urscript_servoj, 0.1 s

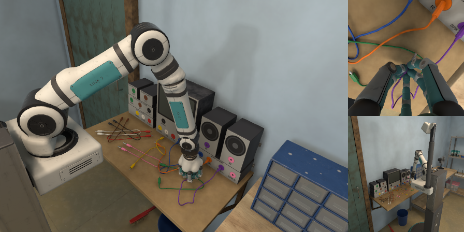R joints 29 51 110 37 9 47, 522 -224 52, 21 -1 -98, -36 -93 -7, 7, tips 0 -8 145, 17 -5 145, 6 9 146, -8 14 146, -14 -4 146. Torso joints 894. Base. Camera -96 -623 853, 63 55 -55, 69 -72 7
servoj([0.4998, 0.8977, 1.9239, 0.6394, 0.1602, 0.8227])
rq_move(243)
set_thumb([0.000, -0.008, 0.145])
set_index([0.017, -0.005, 0.145])
set_middle([0.006, 0.009, 0.146])
set_ring([-0.008, 0.014, 0.146])
set_little([-0.014, -0.004, 0.146])
set_torso([0.894])
set_base([0.000, 0.000, 0.0000])

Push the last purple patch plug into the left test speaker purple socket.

servoj([0.4832, 0.9007, 1.9262, 0.4830, 0.1244, 1.1639])
rq_move(237)
set_thumb([-0.001, 0.010, 0.133])
set_index([-0.006, 0.004, 0.129])
set_middle([-0.010, -0.013, 0.125])
set_ring([0.005, -0.013, 0.125])
set_little([0.012, 0.007, 0.126])
set_base([0.000, 0.000, 0.0001])
